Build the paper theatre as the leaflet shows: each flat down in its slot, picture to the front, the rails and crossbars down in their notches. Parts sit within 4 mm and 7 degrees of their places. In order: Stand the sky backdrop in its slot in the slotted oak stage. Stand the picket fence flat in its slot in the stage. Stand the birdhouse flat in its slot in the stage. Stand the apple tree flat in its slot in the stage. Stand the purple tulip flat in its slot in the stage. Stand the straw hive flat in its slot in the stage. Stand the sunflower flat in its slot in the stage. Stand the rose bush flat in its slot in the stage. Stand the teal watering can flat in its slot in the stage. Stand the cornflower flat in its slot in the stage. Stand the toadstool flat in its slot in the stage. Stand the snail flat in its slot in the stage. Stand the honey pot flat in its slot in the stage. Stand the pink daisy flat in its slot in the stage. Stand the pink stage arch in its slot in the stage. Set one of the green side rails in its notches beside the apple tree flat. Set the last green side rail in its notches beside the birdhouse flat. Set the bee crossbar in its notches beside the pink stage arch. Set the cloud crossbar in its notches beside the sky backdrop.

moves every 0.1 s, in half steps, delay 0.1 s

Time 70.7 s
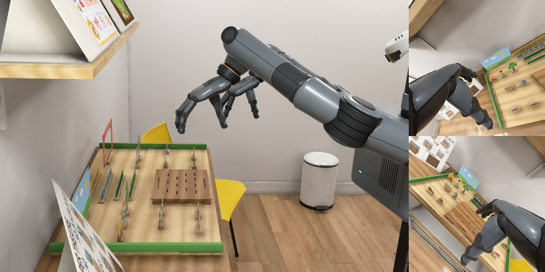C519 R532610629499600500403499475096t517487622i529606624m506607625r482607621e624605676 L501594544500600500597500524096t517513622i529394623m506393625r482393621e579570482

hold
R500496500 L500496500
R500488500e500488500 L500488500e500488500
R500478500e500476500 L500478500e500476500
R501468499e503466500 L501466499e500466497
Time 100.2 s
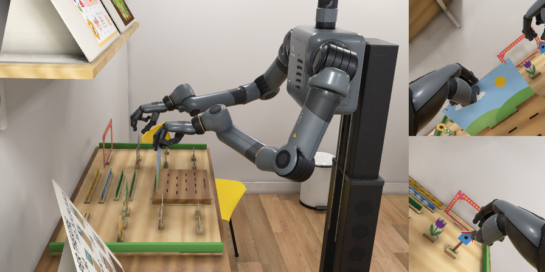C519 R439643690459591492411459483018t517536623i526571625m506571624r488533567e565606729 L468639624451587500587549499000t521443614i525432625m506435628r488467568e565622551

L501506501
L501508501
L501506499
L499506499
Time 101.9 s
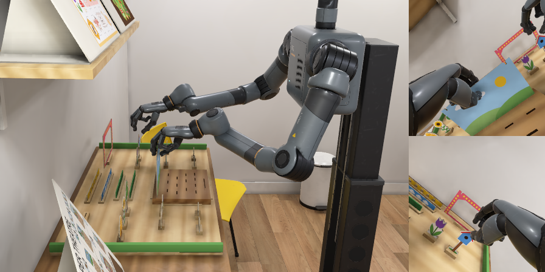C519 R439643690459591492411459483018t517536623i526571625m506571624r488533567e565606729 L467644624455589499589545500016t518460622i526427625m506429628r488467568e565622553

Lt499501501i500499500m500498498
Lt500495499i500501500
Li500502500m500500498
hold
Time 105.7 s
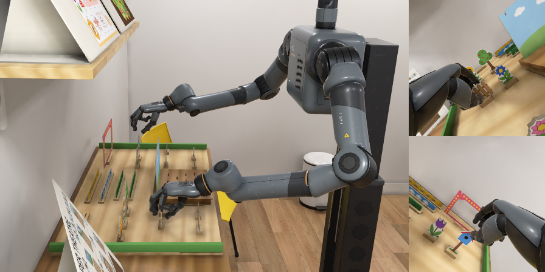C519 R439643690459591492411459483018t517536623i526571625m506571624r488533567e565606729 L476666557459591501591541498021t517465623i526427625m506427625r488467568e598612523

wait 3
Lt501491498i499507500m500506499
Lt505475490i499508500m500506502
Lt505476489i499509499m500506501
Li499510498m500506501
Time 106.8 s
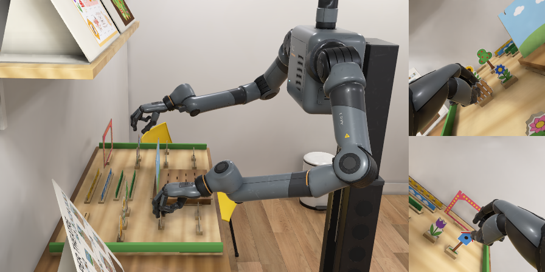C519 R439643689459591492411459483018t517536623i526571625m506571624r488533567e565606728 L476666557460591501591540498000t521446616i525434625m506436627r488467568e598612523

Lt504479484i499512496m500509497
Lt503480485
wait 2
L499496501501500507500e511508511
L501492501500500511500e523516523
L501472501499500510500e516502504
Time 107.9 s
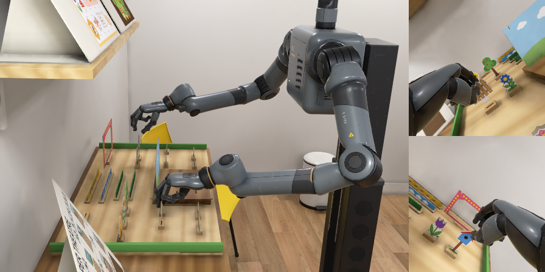C519 R439643690459591492411459483018t517536623i526571625m506571624r488533567e565606729 L477656559454589500589546498000t521444615i525433624m506436627r488467568e601610522

L528458585501500501500e497512514
R500500500 L515478598e484530533
R499502501 L504494603e474542548
L496508606e467548561
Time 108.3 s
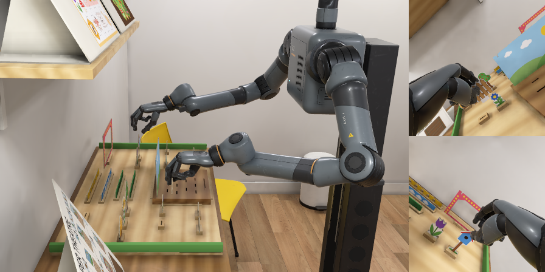C519 R440643690459591492411458483018t517536623i526571625m506571624r488533567e565606728 L483647575453588501588547498000t521444615i525433624m506436627r488467568e601612524

R500500500 L491514605501500501500e463544565
L489518605
L487522603
L486524599
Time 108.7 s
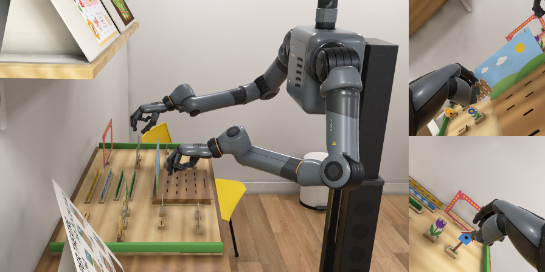C519 R439643690459591492411459483018t517536623i526571625m506571624r488533567e565606728 L482649598453588501588547499000t521444615i525433624m506436627r488467568e594622538

L486524593501502501500e462520564
L491522582e466514554
L494516568e476508547
L499510549e483504537
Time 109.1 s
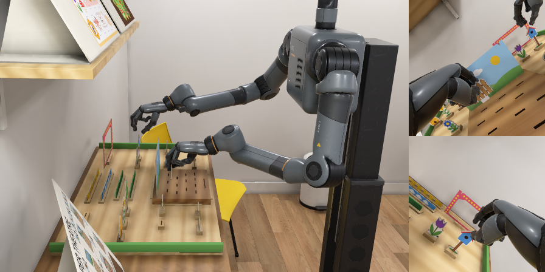C519 R439643690459591492410459483018t517536623i526571625m506571624r488533567e565607729 L479655619452588501588548499000t521444615i525433624m506436627r488467568e586627552

L500508534
L500504517
hold
hold
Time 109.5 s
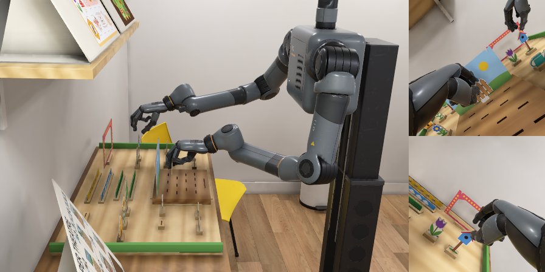C519 R439643690459591492411459483018t517536623i526571625m506571624r488533567e565606728 L479656627452588502588548499000t521444615i525433624m506436627r488467568e583627558

hold
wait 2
L501500499
hold
hold
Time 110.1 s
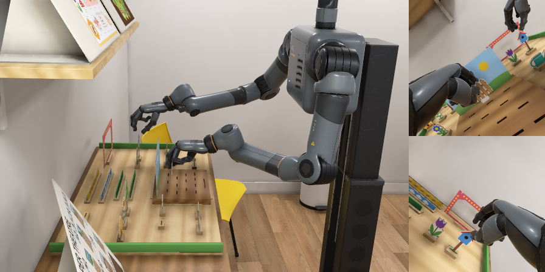C519 R439643690459591492411459483018t517536623i526571625m506571624r488533567e565606728 L479656627452588502588548499000t521444615i525433624m506436627r488467568e583627558

hold
R500502500 L499502499
R497506500 L496506499499500499500
R496510499 L494508500
R496510499499500501500 L493508501499498499500
R499512499 L494508500499498499500
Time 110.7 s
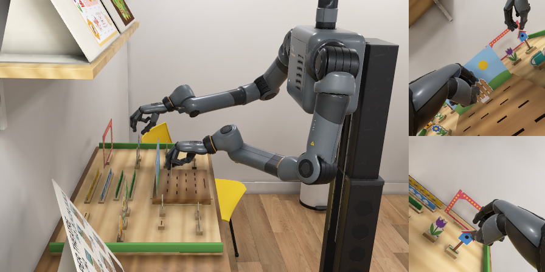C519 R439644690459591492411459483018t517536623i526571625m506571624r488533567e565607728 L478657626453588501588547498000t521444615i525433624m506436627r488467568e583627558

R500512500 L494508500499500499500
R500510500 L494508500
R500510500 L494506500
R500512500 L494508500
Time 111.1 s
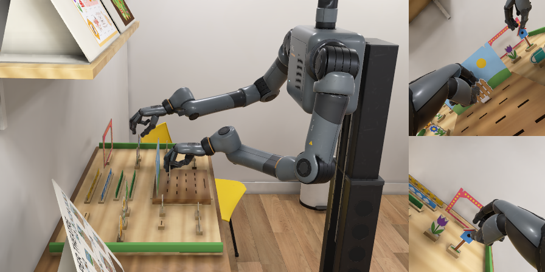C519 R438647689459591492411458484018t517536623i526571625m506571624r488533567e565608726 L477659626454589500589546498000t521444615i525433624m506436627r488467568e582627559

R500512500 L494508500499500499500
R501510499 L494508500
R501510499 L496506499
R500510500 L499506499
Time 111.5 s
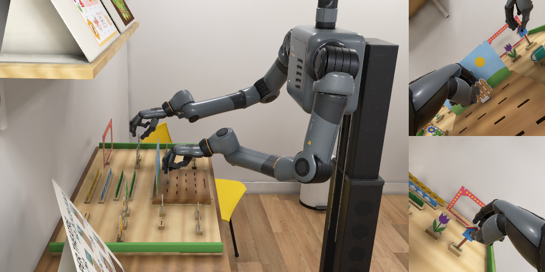C519 R438649689459591492411458484018t517536623i526571625m506571624r488533567e565609725 L476661626454589500589546498000t521444615i525433624m506436627r488467568e581627560

R500510500 L499506499
R500510500
R500512500 L500504500
R500512500 L500508500
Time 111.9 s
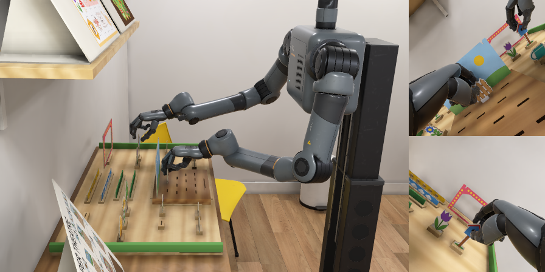C519 R439652689459591492411458484018t517536623i526571625m506571624r488533567e565610724 L475662626454589500589546498000t521444615i525433624m506436627r488467568e580627560

L500510500
L500512497
R499500499 L499510499
L501510499
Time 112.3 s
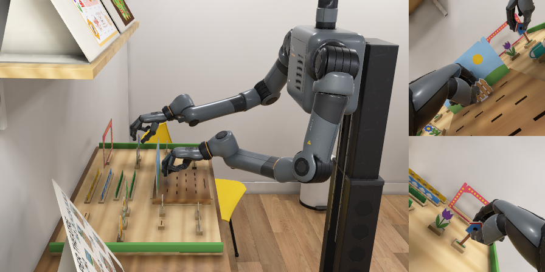C519 R439653689459591492411458484018t517536623i526571625m506571624r488533567e565611723 L475664626454589500589546498000t521444615i525433624m506436627r488467568e580627560

hold
hold
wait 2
Lt498513505i501494500m500494500
Lt497521507i501493500m500493500
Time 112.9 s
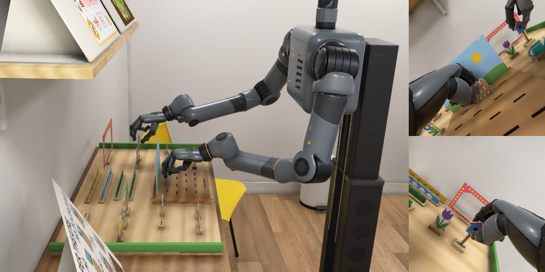C519 R438653689459591492411458484018t517536623i526571625m506571624r488533567e565611723 L476665626454589500589546498000t521444615i525433624m506436628r488467568e580627560

Lt498523508i501493500m500493500
Lt498515505i500497500m500496499
Lt499503502i500501500m500499498
Lt499498501i500503500
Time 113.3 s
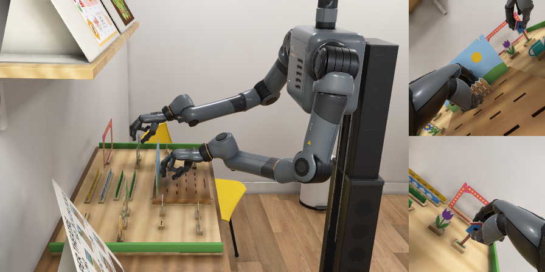C519 R438653689459591492411458484018t517536623i526571625m506571624r488533567e565611723 L476665626454589500589546498022t518466622i526425624m506428627r488467568e580627560

hold
Lm500500499
hold
hold
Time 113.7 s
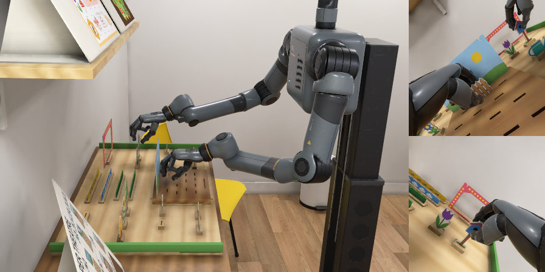C519 R438653689459591492411458484018t517536623i526571625m506571624r488533567e565611723 L476665626454589500589546498019t517464623i526428624m506429625r488467568e580627560

L500500500
hold
L499500501
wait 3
Rt504521492i499495500m500494501
Rt505525489i499491499
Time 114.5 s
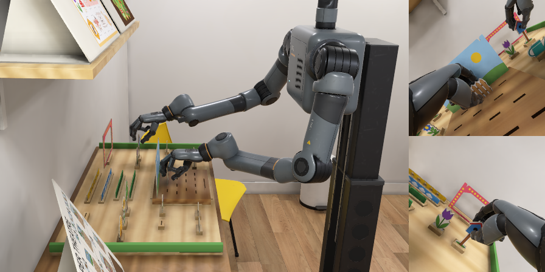C519 R438653689459591492411458484017t517537623i526571625m506571624r488533567e565611723 L475665627454589500589546498019t517464623i526428624m506429625r488467568e580627560

Rt504521490i499490498m500494501
Rt504518489i499490497m500494500
Rt505521485i499489497m500493500
Rt505522484m500493500
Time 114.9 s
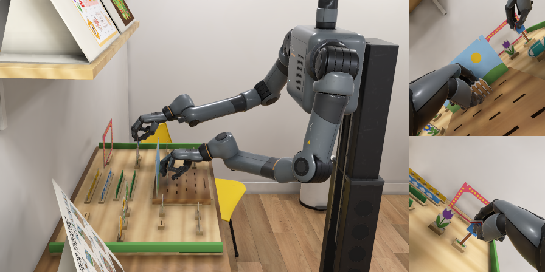C519 R439654689459591492411458484000t520553617i525566625m506564626r488533567e565611723 L475665627454589500589546498019t517464623i526428624m506429625r488467568e580627560

Rm500493499
Ri499488496m500491498
Rt504519486
Rt503519486
R497496497500498500500
R497496500
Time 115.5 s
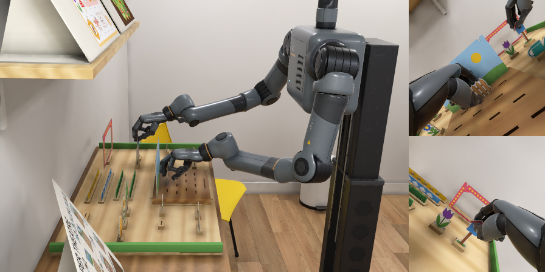C519 R439654689459591492411458484000t521555615i525567625m506563628r488533567e566611723 L475665627454589500589546498019t517464623i526428624m506429625r488467568e580627560

hold
R499496499499500501500 L500496500
R501496499499500507500 L500478500
R507492499499500510500 L503456497501500499500
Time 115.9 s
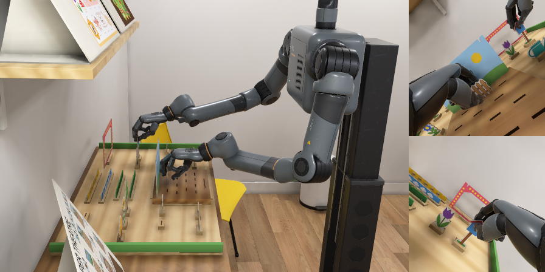C519 R439654689458590491411457483000t521555615i525567625m506563628r488533567e566611724 L475664627454589500589546498019t517464623i526428624m506429625r488467568e580627560

R507472499500500508500 L511436483e510500482
R510452496 L523426466e517498469
R528440483 L528430446
R550438468e534488525 L528440429500500497500
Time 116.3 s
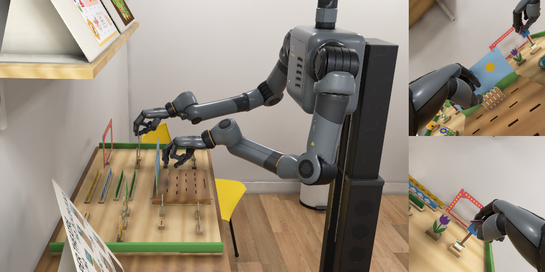C519 R441646689454588491413453483000t521556615i525567624m506564628r488533567e569612724 L478650622455589501589545498019t517464623i526428624m506429625r488467568e583627557

R568450452e545500514 L521448417
R578466442e552512499 L510454411
R579480435499500499500e554520486 L494462409500500497500
R576492429e551524475 L477470409
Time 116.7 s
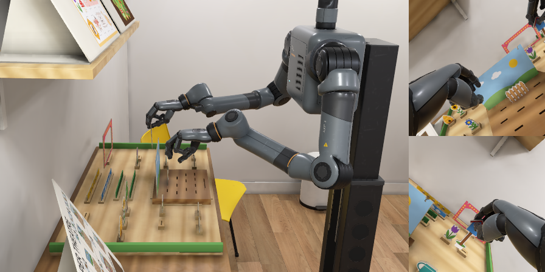C519 R456637678454588491413453484000t521556615i525567624m506564628r488533567e578612727 L482639603456590501590544498019t517464623i526428624m506429625r488467568e590624544

R574506424e548530463 L459480414
R568514418e545532455 L445490416
R555520417e535532448 L432498426501500499500
R544526417e526530443 L425506436
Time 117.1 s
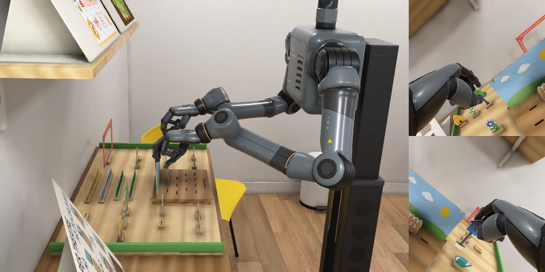C519 R471638661454588491413453484000t521556615i525567624m506564628r488533567e589618719 L472636585457590501590543498019t517464623i526428624m506429625r488467568e588619533

R528528424e514526446 L421514452500498497500
R516526436e503520452 L419522465
R506518452e497514463 L429526480
R503512466e494510475 L443526491500500500500
